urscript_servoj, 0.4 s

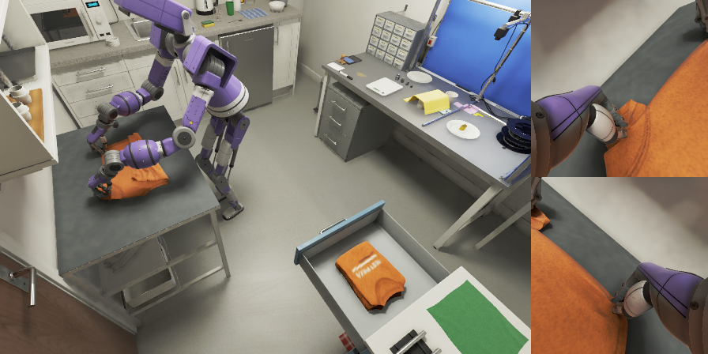R joints 46 17 -28 88 9 -66 28, 575 -135 17, 4 0 -100, 100 2 4, 0, tips 14 38 125, 22 50 126, 4 51 127, -13 47 122. L joints 62 18 -30 60 42 -53 -16, 641 153 16, 4 -2 -100, -89 46 -4, 0, tips 14 -36 125, 22 -48 125, 4 -49 126, -12 -47 122. Torso joints 469. Base. Camera 535 1196 973, -41 -52 -75, -79 61 0
servoj([0.8005, 0.2953, -0.4920, 1.5333, 0.1509, -1.1576, 0.4832]) # right
rq_move(255) # right
set_thumb([0.014, 0.038, 0.125]) # right
set_index([0.022, 0.050, 0.126]) # right
set_middle([0.004, 0.051, 0.127]) # right
set_ring([-0.013, 0.047, 0.122]) # right
servoj([1.0769, 0.3197, -0.5208, 1.0498, 0.7368, -0.9272, -0.2824]) # left
rq_move(255) # left
set_thumb([0.014, -0.036, 0.125]) # left
set_index([0.022, -0.048, 0.125]) # left
set_middle([0.004, -0.049, 0.126]) # left
set_ring([-0.012, -0.047, 0.122]) # left
set_torso([0.469])
set_base([0.000, 0.000, 0.0000])

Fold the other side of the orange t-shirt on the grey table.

servoj([0.7854, 0.3135, -0.4944, 1.5916, 0.1352, -1.1666, 0.5015]) # right
set_thumb([0.021, 0.080, 0.101]) # right
set_index([0.018, 0.025, 0.112]) # right
set_middle([0.005, 0.036, 0.119]) # right
servoj([1.0391, 0.3498, -0.5041, 1.1738, 0.6942, -0.9577, -0.1963]) # left
set_thumb([0.021, -0.076, 0.103]) # left
set_index([0.018, -0.024, 0.112]) # left
set_middle([0.005, -0.035, 0.118]) # left
set_base([0.000, 0.000, 0.0001])
